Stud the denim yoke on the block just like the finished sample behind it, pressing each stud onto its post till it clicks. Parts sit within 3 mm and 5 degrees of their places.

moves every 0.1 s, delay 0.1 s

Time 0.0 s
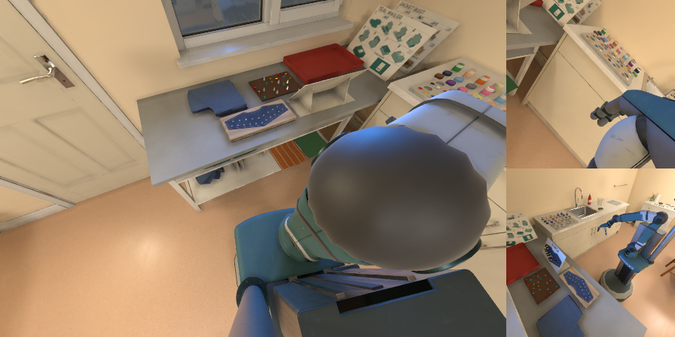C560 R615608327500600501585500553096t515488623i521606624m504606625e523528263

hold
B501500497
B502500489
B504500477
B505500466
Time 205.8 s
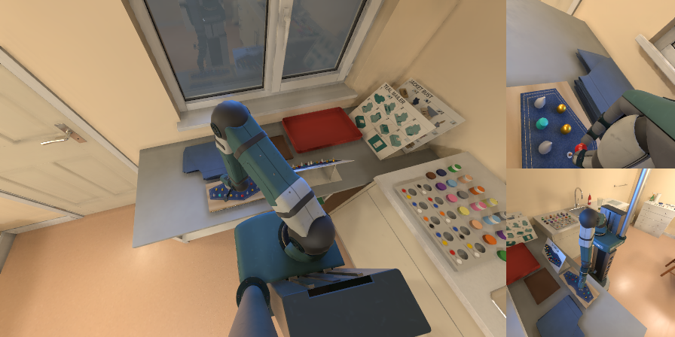C560 R465717349500600500434500575002t515534625i516559626m507544568e485576331

R500511500
R500507500
R501505500
hold
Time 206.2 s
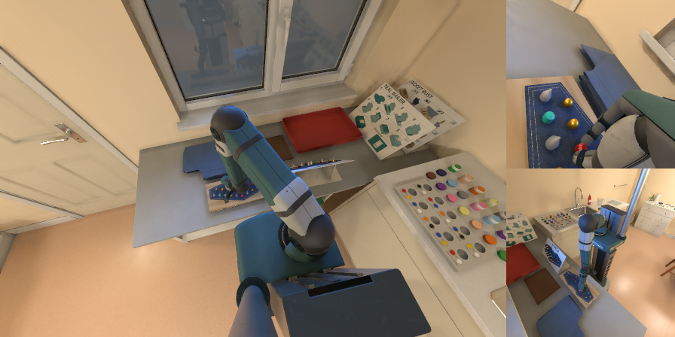C560 R465720348500600500434500575002t515534625i516559626m507544568e484579332

hold
R500500500
hold
Ri500496499
Rt500501500i500499500
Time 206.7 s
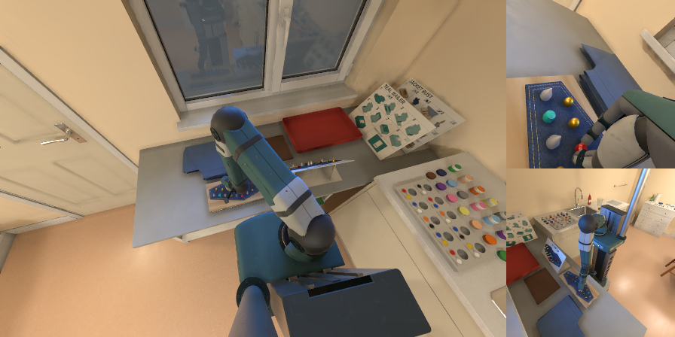C560 R465720349500600500434500575002t515534625i516559626m507544568e484579332

Rt500499500i500501500
Rt500497500i500503500
Rt500495500i500505500
Rt500494500i499506499m500500502
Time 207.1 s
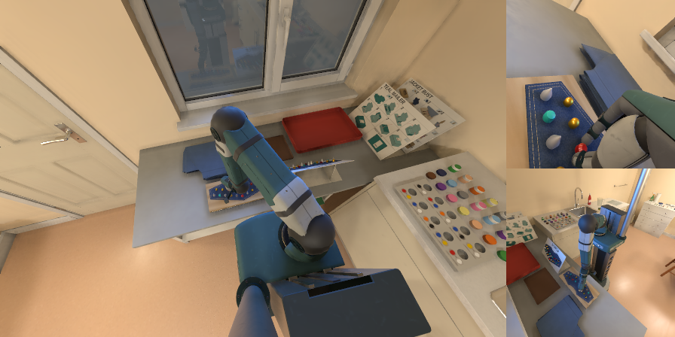C560 R465720349500600500434500575007t515531625i516562626m507544568e484579332

Rt500498500i499504499m500499503
Ri499501499m500499504
R500498500m500499503
R500489500m500500502
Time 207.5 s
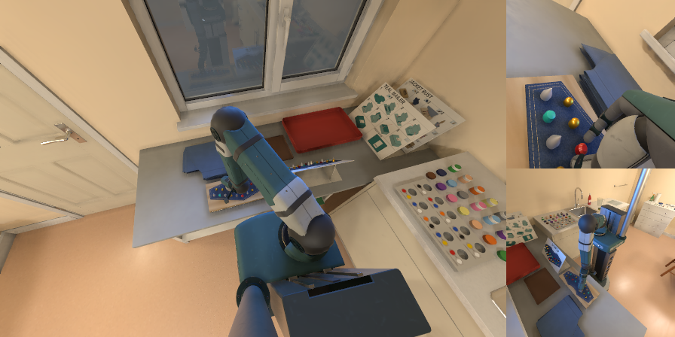C560 R465720349500600500434500575010t515529625i515565625m507542572e484579332

R499480500501500501500t500495500i500505500m500501502
R494479497502499503500t500491500i500509500
R487483493504499506500
R477490488506497510500i500504500m499500501
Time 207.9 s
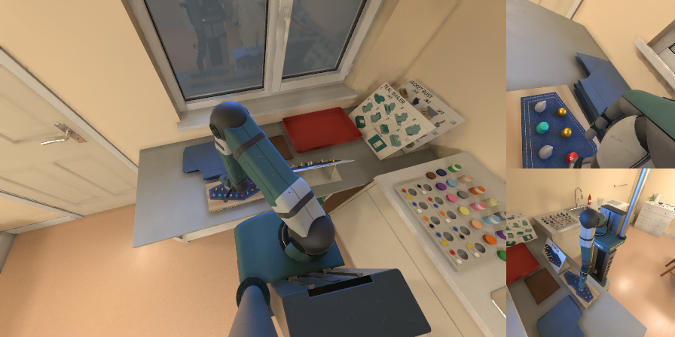C560 R462712347496600503434495575021t515522625i515572625m507543573e485573328

R470495484506496512500
R469499483506496512500
R473500485505496511500
R480500489504497508500
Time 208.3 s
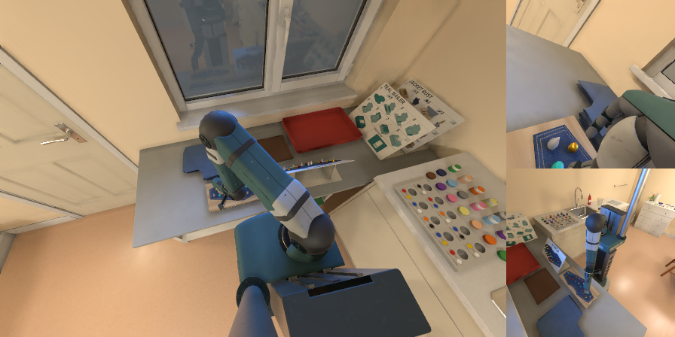C560 R449711342479597510432478570023t515520625i515573625m506543574e477578324

R486499493502498506500
R493499496
R498500498
hold
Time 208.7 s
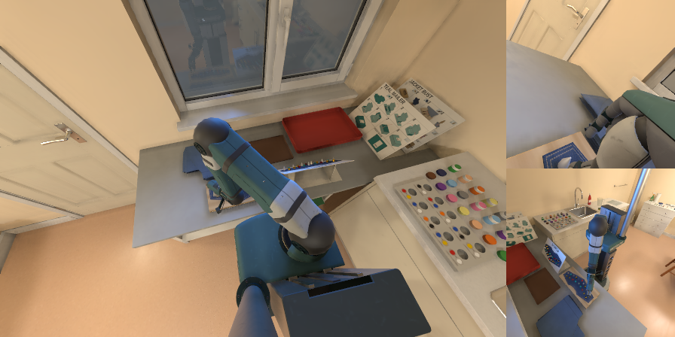C560 R445711340474596512432473568023t515520625i515573625m506543574e475580322

hold
Ri500501500
Rt515506500i500511500m500502504
R500500500t540525493i502534496m499511532
Rt551546478i505552485m497554551
Rt536561461i508552477m498598528
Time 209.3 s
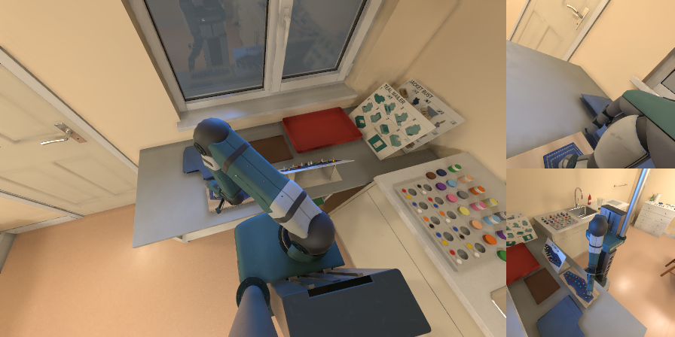C560 R445711340474596512432473568024t543533623i516596624m505547595e475580322

Rt502563455i509534479m500597494
Ri507517485m501558476
Rt489517488i503504496m501511492
Rt495500502i498494506m500495504
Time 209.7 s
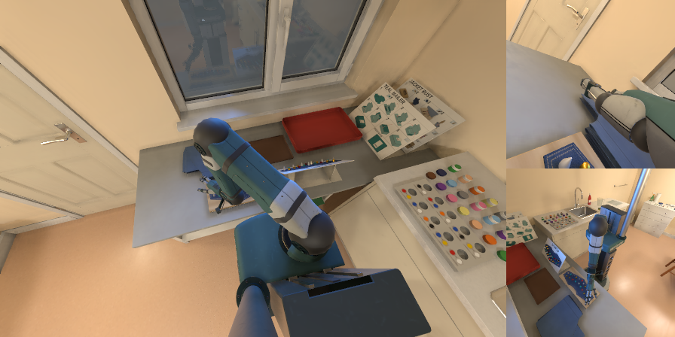C560 R445711340474596512432473568029t561601575i526640600m504650605e475580322

Rt497486510i492464524m499455520
Rt489472513i491431527m500412501
Rt477460508i495424516m502408464
Rt468458496i499443502m503443454
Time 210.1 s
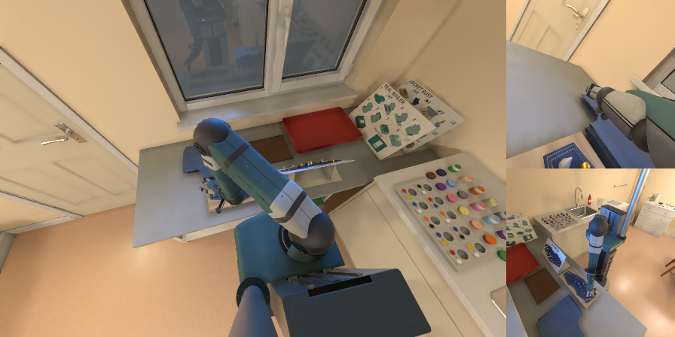C560 R445711340474596512432473568000t551583587i517592628m504578621e475580322

Rt476469494i501474497
Rt486482494i500493498m500497491
Rt493493498i500498500m500499494
R500501500t498498498i500496499m500500495
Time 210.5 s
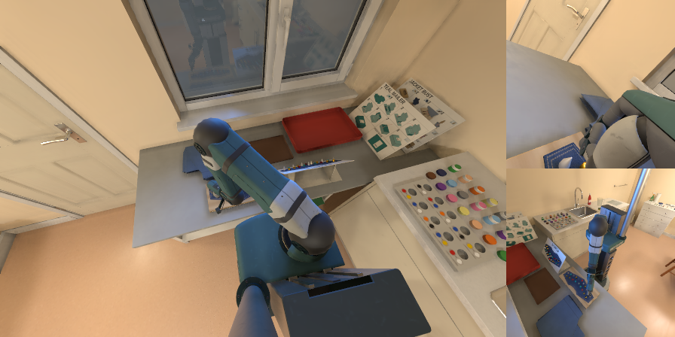C560 R445711340474596512432473568000t524546582i517552626m506543579e475580322

R500509500t498499499i500497499
R500517500i500497499
R500519500m500500499
R500515500
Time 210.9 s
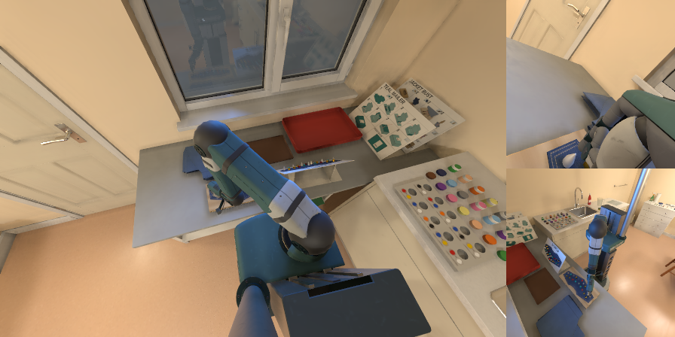C560 R445715340474596512432473568000t521545581i517548625m506543575e473586323

R501512500i500499500
R501511500
R501501499
R504492499
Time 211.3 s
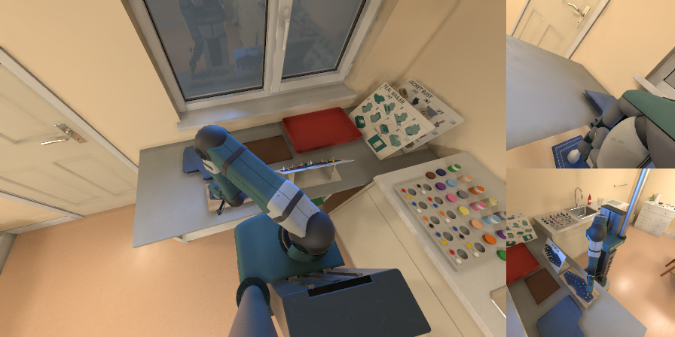C560 R445717340473595512432472568000t521544581i517547624m506543574e472587324

R517491499500502499500
R530495498500504500500
R524505498500504500500i500501500
R510513500
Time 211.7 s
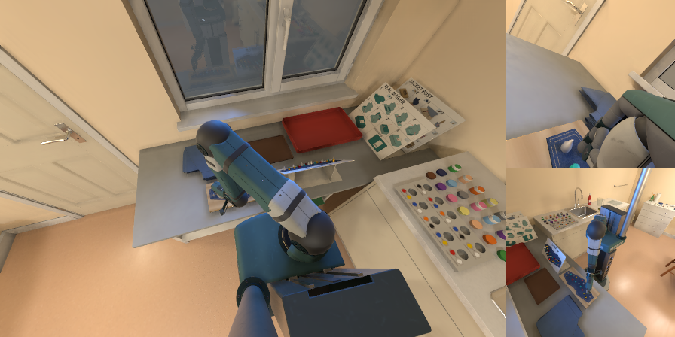C560 R453715339474596513434473571000t521544581i517547624m506543574e475586326

R501516500
R500515500
R501513500i500502501
R501513500i500501500
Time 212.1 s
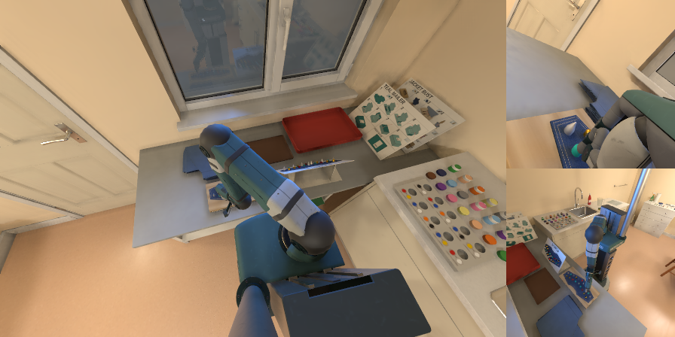C560 R453719340474595514435472571000t521544580i518545624m506543574e474591328

R500503500
R498493503i499502501
R487491519500501499500i499503501
R478493533500502500500i500501501
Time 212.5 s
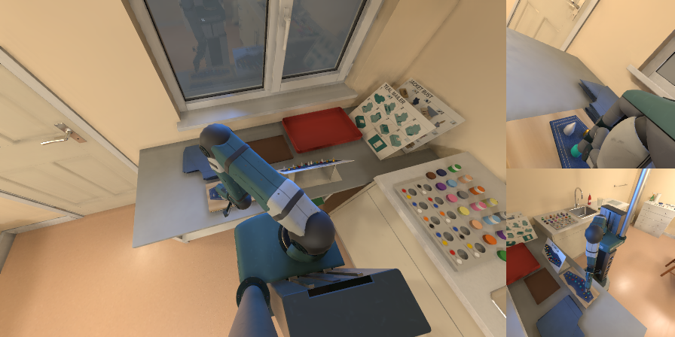C560 R454717340475596513435473571000t521544580i517548624m506543574e476587327

R483500526500502500500
R493504511
R499508502i500499500
R501511500
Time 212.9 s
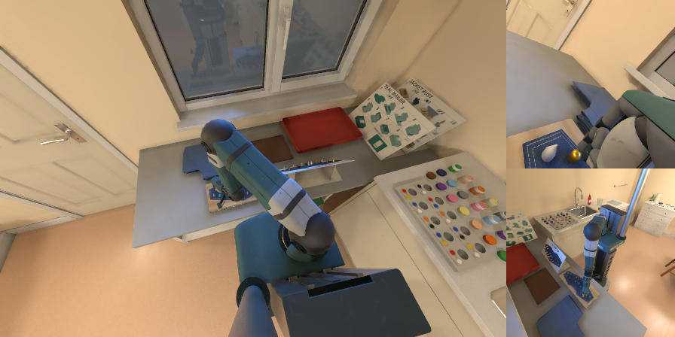C560 R447718349475596514437473572000t521544580i518547624m506543574e477588328

R501512500
R501511499
R502501499
R505491499
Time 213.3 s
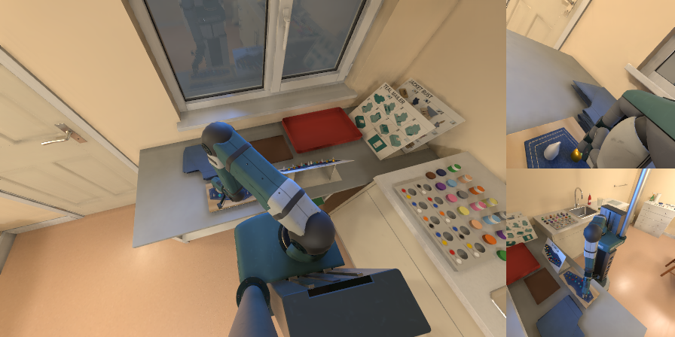C560 R447719349474595514437472572000t521544580i517548624m506543574e476589329

R518490500499503500500
R530494499500505500500
R524501500500504500500
R509505501
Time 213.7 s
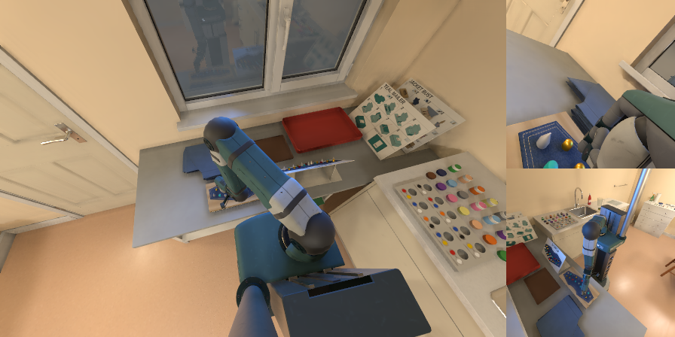C560 R455716349475596515440473575000t521544580i517548625m506543574e479587331

R501509501
R501512500
R501512500
Ri500499500
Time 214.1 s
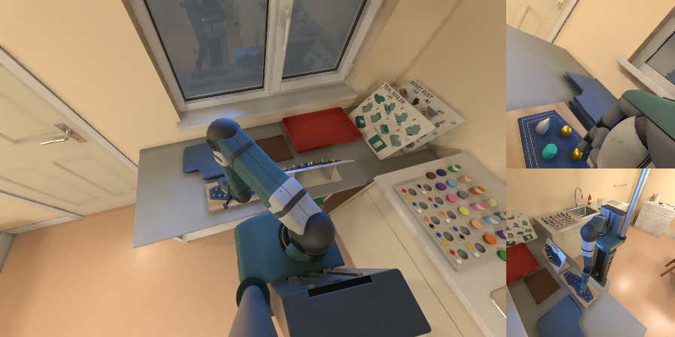C560 R456719349475596515441472576000t521544580i517548625m506543574e479590332

R501497499
R503484496
R511483482500498500500
R518491468500497500500i500501500
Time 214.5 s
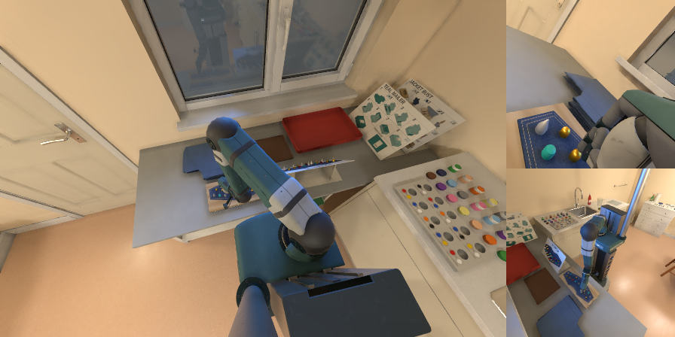C560 R457715347475596515440473576000t521544580i517547624m506543574e480585330

R514501475
R505505490
R500509498
R500513499i500502501
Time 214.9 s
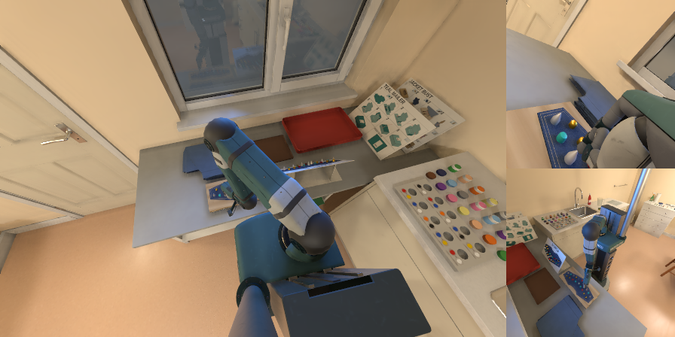C560 R462715339475596514439473574000t521544580i518546624m506543574e478589330

R500512500
R500512500
R499503500i499503501
R502493500
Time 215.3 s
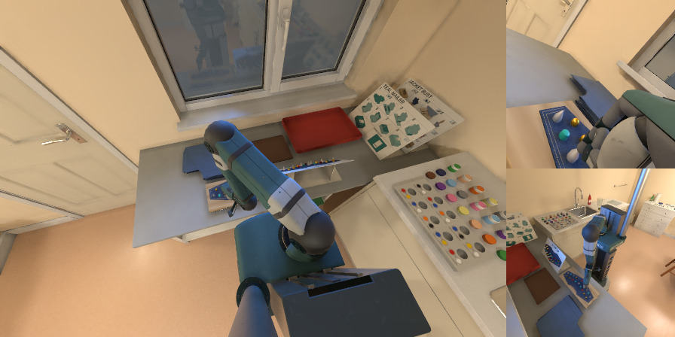C560 R461717339474595515439472574000t521544580i518547624m506543574e477590330

R514492502500503500500
R526495501500506500500
R521505501i500499500
R508512501
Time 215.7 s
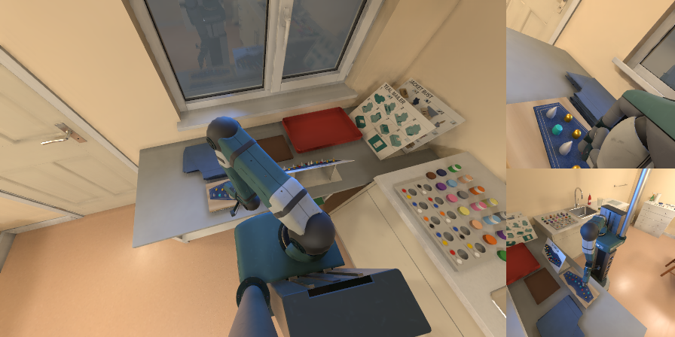C560 R468714339476596515443473577000t521544580i517549625m506543574e481589333

R501515501
R501514500
R501512500
R501511500
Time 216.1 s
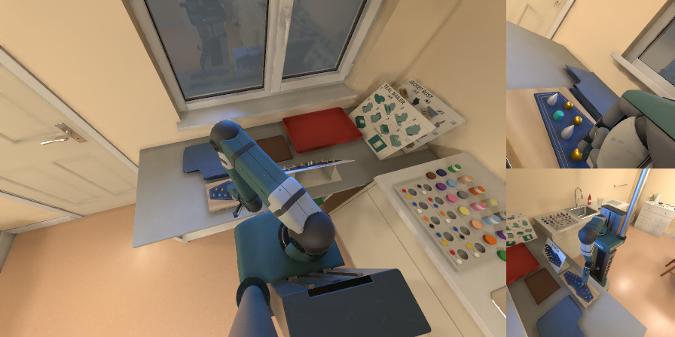C560 R469719340475596516443472577000t521544580i517548624m506543574e480594334

R501501500499500499500i500499500
R501491502
R495491516500502500500i500499500
R490495527500503500500i500501500
